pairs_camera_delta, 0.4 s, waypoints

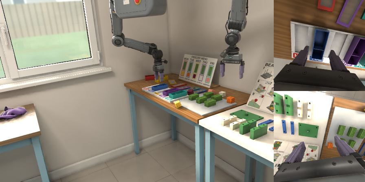R 541 -90 1308, 9 95 30, -73 -14 67, 94. L 186 -98 1909, 10 95 30, 46 23 -86, 66. Base. Camera 1400, -9 -95 -30

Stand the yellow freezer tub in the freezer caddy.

R: position x=+0 y=+0 z=+0 | L: position x=-1 y=-6 z=-1 rotation rx=+0.0 ry=-0.1 rz=+0.4 | base forward=+0 left=+0 turn_left=+0.0
